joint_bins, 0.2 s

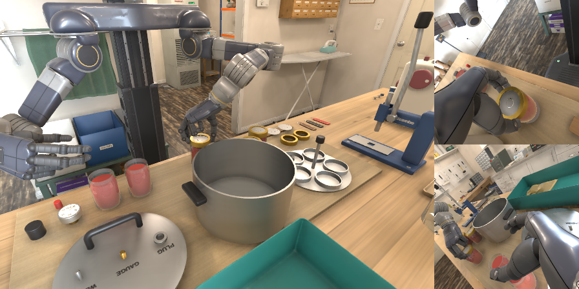R joints 72 52 -47 76 113 -94 9, 455 -298 204, -25 90 -35, 96 26 0, 79, tips 15 0 125, 24 94 126, 6 94 125, -10 40 66, -21 39 60. L joints 28 86 -89 84 120 -78 -72, 414 26 106, 0 0 -100, 56 83 0, 57, tips 15 -10 124, 24 -82 125, 6 -81 125, -10 -43 56, -22 -42 51. Torso joints 590. Base. Camera 966 -279 450, -72 48 -50, 55 83 0

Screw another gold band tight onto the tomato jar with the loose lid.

128 127 128 128 128 128 127 210 128 128 128 128 128 128 128 128 128 128 128 128 128 128 128 95 129 131 93 131 75 56 111 128 128 128 128 128 128 128 128 128 128 128 128 128 128 128 129 128 128 128
